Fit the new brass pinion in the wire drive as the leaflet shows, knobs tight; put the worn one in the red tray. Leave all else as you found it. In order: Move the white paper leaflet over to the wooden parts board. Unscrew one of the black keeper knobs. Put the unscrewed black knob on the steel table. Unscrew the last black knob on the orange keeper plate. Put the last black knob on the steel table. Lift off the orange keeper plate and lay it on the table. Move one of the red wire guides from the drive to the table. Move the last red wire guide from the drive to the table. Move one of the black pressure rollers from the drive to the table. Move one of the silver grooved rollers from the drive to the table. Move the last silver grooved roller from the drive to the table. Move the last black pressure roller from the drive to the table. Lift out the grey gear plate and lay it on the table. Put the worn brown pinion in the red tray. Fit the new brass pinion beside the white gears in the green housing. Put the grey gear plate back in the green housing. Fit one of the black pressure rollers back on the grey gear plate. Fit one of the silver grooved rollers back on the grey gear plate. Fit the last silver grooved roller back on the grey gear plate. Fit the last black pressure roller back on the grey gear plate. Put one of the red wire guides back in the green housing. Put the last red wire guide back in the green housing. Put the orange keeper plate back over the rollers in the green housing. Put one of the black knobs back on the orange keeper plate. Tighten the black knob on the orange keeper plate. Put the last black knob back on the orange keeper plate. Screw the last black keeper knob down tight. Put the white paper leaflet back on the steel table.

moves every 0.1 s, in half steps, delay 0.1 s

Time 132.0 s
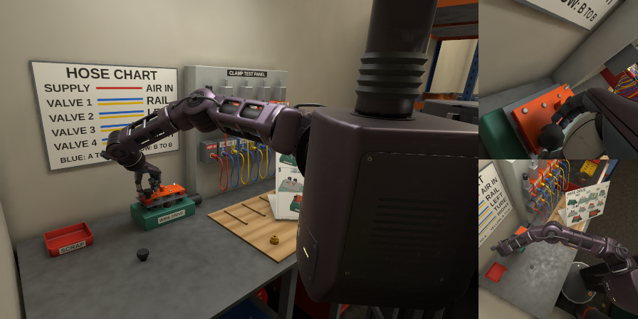C517 R428592452500600500548500588037t513515605i520564605m505565606r492534556l482533550e479521419

hold
hold
Rt500505500i500496500m500494500
R503498498500498500500
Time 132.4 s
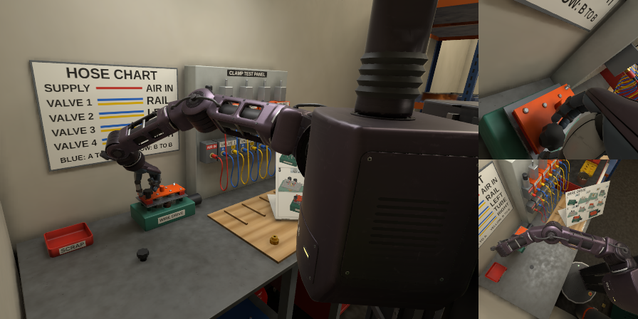C517 R428592452501600500548500588037t513515605i520564605m505565606r492534556l482533550e478521418

R502498499500496500500t500505500i500496500
R502498499500494500500t500504500i500496500m500494499
R502498499500490500500t500504500i500496500m500499499
R502498496500480500500t500502500i500496500
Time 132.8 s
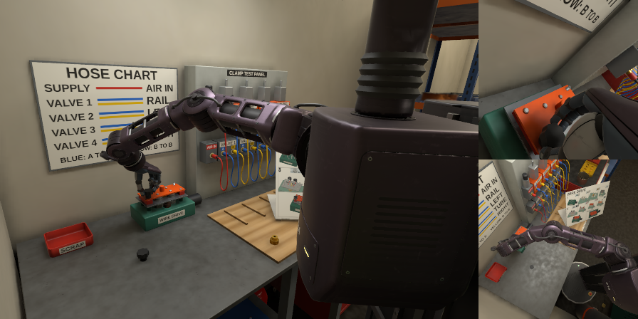C517 R428592452501600500545500589027t513520605i520560605m505559606r492534556l482533550e479521419

R502498496500462500500t500504499i500499500m500498499
R503500498498440501500t500508498i500497499m500494499r500500498l500501498e550486550
R503500498498416501500t500509498l501500498e576504573
R502500496498396501500t500509498i499496499m500494498r500500497e599522583
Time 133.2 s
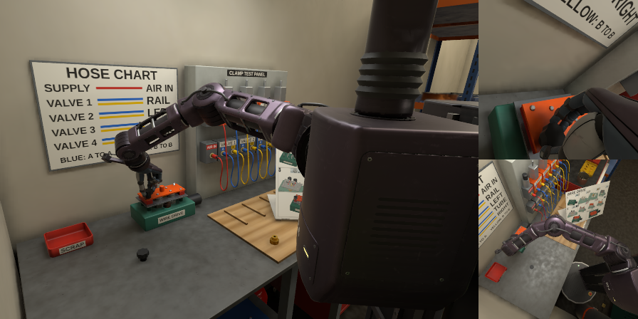C517 R428592452501600500516500599026t513521604i520559605m505559605r492534555l482533549e484518424

R500498497498386501500t500510497i499495499m500494498l501500498e606538578
R500498497500384503500t500511497i499494499m500493498r500500498
R500498497500384503500t500512497r500500498l500500498
R500498497501386502500r500500498l500500498
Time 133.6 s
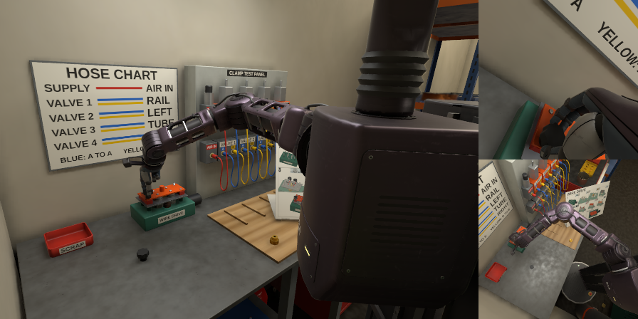C517 R428592452501600500444501583025t513521604i520559605m505558605r492534552l483533547e503523439

R500498497500396500500r500500498
R500498497500410500500r500500498l500500498
R500498497498418501500
R500498497500422503500r500500498l500501498
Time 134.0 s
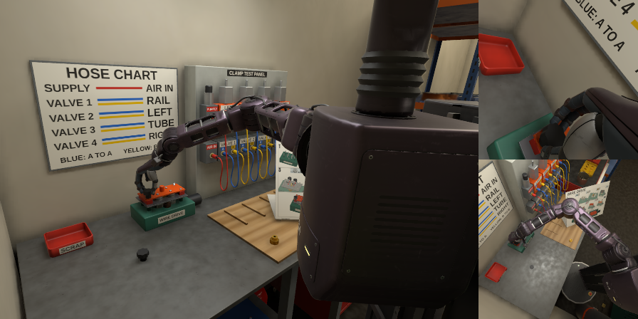C517 R428592452501600500404501529025t512521604i520558605m505558605r492534550l482533545e513525443

R500498497501424502500
R500498497502420499500
R500498497500410500500e460548483
R499498496498404501500r500501499l500501500
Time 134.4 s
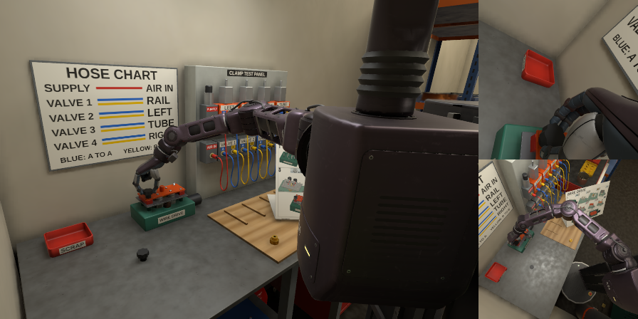C517 R428592452501600501403501476025t513521604i520558605m505558605r492534548l482534543e512528443

R501498494497430502500
hold
hold
Rt499513497r499501499
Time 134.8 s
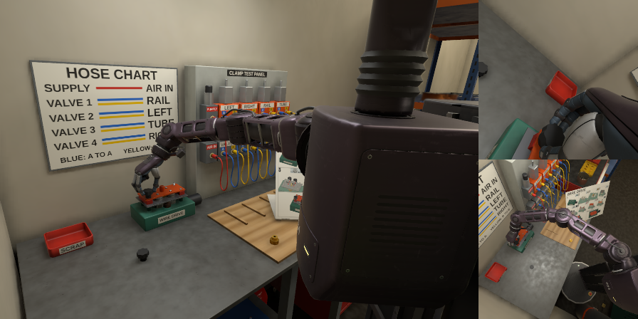C517 R428592452500600499419499441025t514520604i520558605m505557605r492535548l482535543e503535439

hold
R501498494502502499500t499508498i500498499m500497499r500501500
R501498494500506500500t500501500i500499500m500499500r501499500
R500498497500522500500t501498500i500502500m500502500
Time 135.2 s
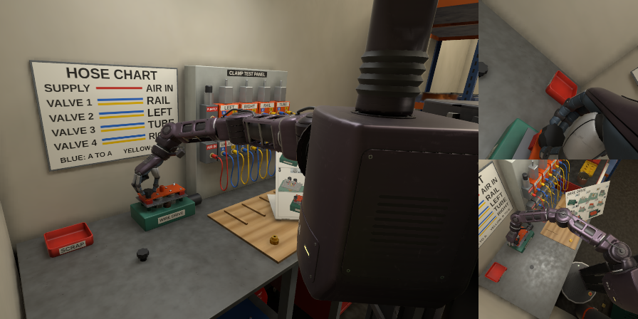C517 R428592452500600500418500442025t513520605i520558605m505557605r492535547l482535543e503535439

R500498497500544500500t501496500i500505500m500504500r500499500
R503498498502564499500t501496500i500506500m500507500r500500502l500500501
R503498498502576499500t500496500r500499505
R503498498501580502500t499498500r500500504l500498504
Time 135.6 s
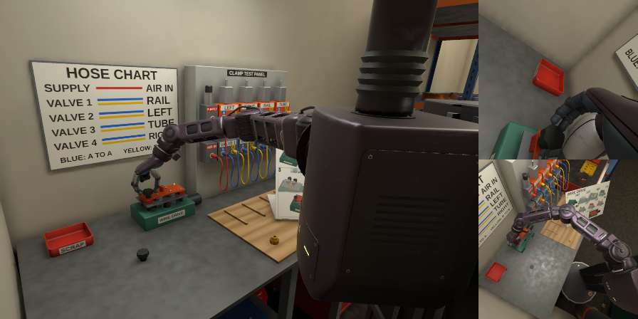C517 R428592452501600500404501471035t514515605i520563605m505562605r492534548l482535544e510532442

R502498496501580502500m501501500l500499503
R501498494498580501500r499500502
R499498496498582501500l501499502
R499498498500590500500l501499503
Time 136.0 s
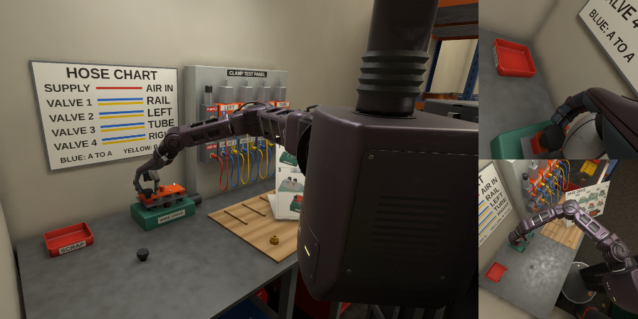C517 R429592452501600500403501525038t513514605i520564605m505565605r492534552l482534547e515529444

R499498498503604500500t500501500r500500502
R499498498503614500500
R500500500503620500500r500500502l500500501
R499500498500614500500e415494459
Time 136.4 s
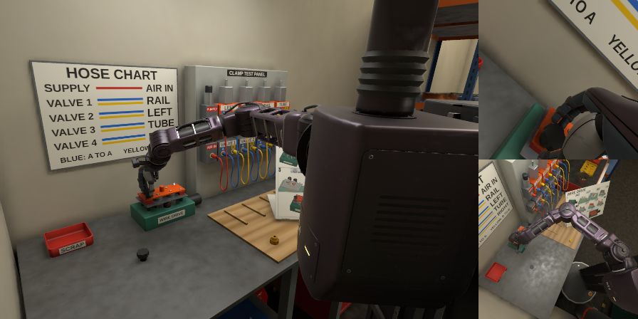C517 R428592452500600500442500582037t513514605i520564605m506565605r492534554l482533550e509529442

R500502497500610500500e407476449
R503498498500606497500
R506498498502608496500
R502494499503600498500e394462397
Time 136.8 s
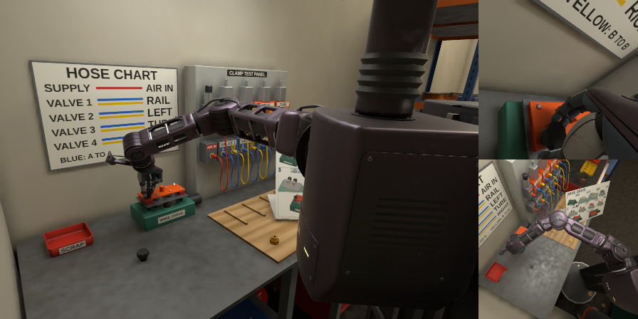C517 R428593452500600499503501600037t513515605i520564605m506564605r492534555l482533550e492526432

R497488500503564500500
R496488498501526502500
hold
hold
